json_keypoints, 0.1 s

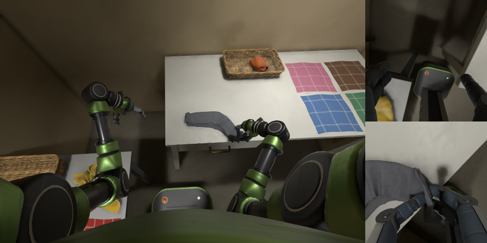R 428 -334 849, 13 12 -98, -73 -66 -18, 0, tips 0 -6 143, 12 10 145, -12 8 145. L 507 238 948, 0 0 -100, 17 -98 0, 116, tips 0 67 145, 12 -66 147, -12 -66 147. Base. Head -3 62. Camera 97 -4 1663, 47 -2 -88, -5 -100 0
{"right": {"points": [413.1, -348.7, 967.1, 435.5, -327.4, 850.7, 420.9, -340.7, 847.2], "thumb": [0.0, -6.1, 143.4], "index": [11.5, 10.0, 145.1], "middle": [-11.5, 7.9, 145.2]}, "left": {"points": [507.0, 238.6, 1067.9, 518.4, 171.2, 948.0, 494.9, 305.5, 947.8], "thumb": [0.0, 67.5, 145.5], "index": [11.5, -65.9, 146.5], "middle": [-11.5, -66.0, 146.6]}, "base": [0.0, 0.0, 0.000], "head": [-0.052, 1.082]}

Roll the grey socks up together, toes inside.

{"right": {"points": [432.0, -334.1, 971.1, 441.8, -326.1, 851.4, 426.4, -339.1, 850.9], "thumb": [0.0, -3.6, 142.5], "index": [11.5, 7.7, 144.1], "middle": [-11.5, 5.4, 144.1]}, "left": {"points": [507.1, 238.8, 1067.8, 518.4, 171.6, 947.9, 494.9, 305.5, 947.7], "thumb": [0.0, 67.4, 145.5], "index": [11.5, -66.3, 146.6], "middle": [-11.5, -66.4, 146.7]}}
